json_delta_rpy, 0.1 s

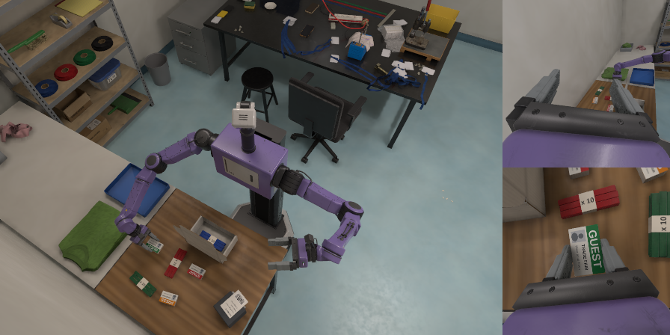R 587 -288 86, -5 57 -82, 100 8 0, 53. L 469 358 637, 52 -85 -9, -81 -46 -38, 94. Base. Camera 811 532 1800, -44 -31 -84, -52 85 -4

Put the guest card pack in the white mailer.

{"right": {"grip": 0.52}, "left": {"position": {"x": -5.1, "y": 0.3, "z": 1.8}, "rotation": {"roll": 0.0, "pitch": -0.2, "yaw": 0.0}}, "base": {"forward": -23.4, "left": 0.0, "turn_left": 0.1}}
